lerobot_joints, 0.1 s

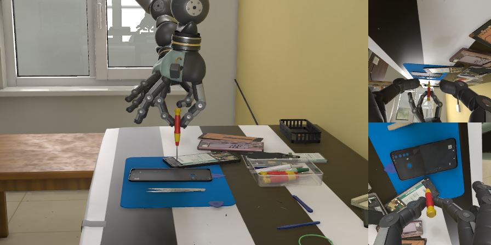R joints 90 3 -114 106 -64 -1 20, 359 47 806, -10 4 -99, -98 16 11, 6, tips 0 -13 144, 23 78 145, 0 11 146, -23 78 145. L joints 72 82 -115 112 -32 24 -64, 348 270 788, 0 -71 -71, 100 0 0, 29, tips 0 24 129, 23 -102 129, 0 -23 131, -23 -103 129. Torso joints 724. Base. Camera 321 -1054 1051, 4 97 -22, 100 -4 0
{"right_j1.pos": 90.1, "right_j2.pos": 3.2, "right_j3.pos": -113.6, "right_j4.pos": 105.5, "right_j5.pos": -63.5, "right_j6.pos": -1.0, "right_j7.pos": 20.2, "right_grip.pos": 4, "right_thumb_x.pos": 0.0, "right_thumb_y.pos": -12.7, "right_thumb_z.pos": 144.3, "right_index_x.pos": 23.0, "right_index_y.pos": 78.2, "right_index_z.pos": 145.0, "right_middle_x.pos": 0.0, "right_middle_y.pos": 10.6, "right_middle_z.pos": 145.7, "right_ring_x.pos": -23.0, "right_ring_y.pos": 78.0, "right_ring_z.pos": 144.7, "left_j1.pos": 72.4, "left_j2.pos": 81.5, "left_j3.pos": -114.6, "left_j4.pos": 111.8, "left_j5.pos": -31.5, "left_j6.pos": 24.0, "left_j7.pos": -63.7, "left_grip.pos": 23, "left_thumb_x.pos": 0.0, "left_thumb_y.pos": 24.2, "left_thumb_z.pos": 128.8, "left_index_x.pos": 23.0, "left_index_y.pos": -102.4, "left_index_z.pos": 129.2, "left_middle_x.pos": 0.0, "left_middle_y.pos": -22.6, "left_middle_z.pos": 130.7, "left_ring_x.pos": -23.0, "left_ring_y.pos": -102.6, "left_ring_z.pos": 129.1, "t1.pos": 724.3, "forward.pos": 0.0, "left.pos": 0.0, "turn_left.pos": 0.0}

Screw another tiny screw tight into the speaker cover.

{"right_j1.pos": 93.2, "right_j2.pos": -0.9, "right_j3.pos": -116.7, "right_j4.pos": 103.7, "right_j5.pos": -62.4, "right_j6.pos": 3.2, "right_j7.pos": -7.1, "right_grip.pos": 0, "right_thumb_x.pos": 0.0, "right_thumb_y.pos": 5.8, "right_thumb_z.pos": 135.8, "right_index_x.pos": 23.0, "right_index_y.pos": 77.9, "right_index_z.pos": 145.1, "right_middle_x.pos": 0.0, "right_middle_y.pos": -19.1, "right_middle_z.pos": 128.6, "right_ring_x.pos": -23.0, "right_ring_y.pos": 78.3, "right_ring_z.pos": 144.6, "left_j1.pos": 72.4, "left_j2.pos": 81.5, "left_j3.pos": -114.6, "left_j4.pos": 111.9, "left_j5.pos": -31.5, "left_j6.pos": 24.0, "left_j7.pos": -63.7, "left_grip.pos": 23, "left_thumb_x.pos": 0.0, "left_thumb_y.pos": 24.1, "left_thumb_z.pos": 128.8, "left_index_x.pos": 23.0, "left_index_y.pos": -101.6, "left_index_z.pos": 130.0, "left_middle_x.pos": 0.0, "left_middle_y.pos": -22.7, "left_middle_z.pos": 130.7, "left_ring_x.pos": -23.0, "left_ring_y.pos": -102.6, "left_ring_z.pos": 129.2, "t1.pos": 724.6, "forward.pos": 0.0, "left.pos": 0.0, "turn_left.pos": 0.0}
